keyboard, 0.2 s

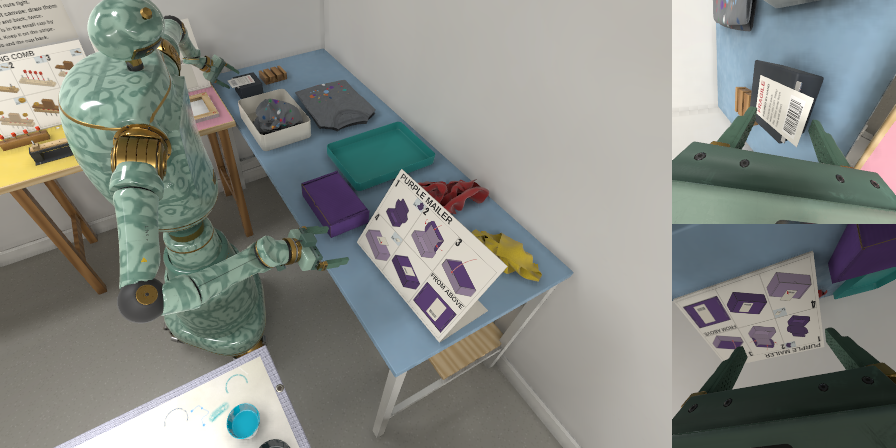R -5 863 671, 81 38 44, -47 -2 88, 110. L -492 960 1743, 65 69 33, -61 73 -32, 74. Base. Camera 1058, 0 76 65, 100 0 0

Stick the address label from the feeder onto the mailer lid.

L> x33 B 0 0 0.1
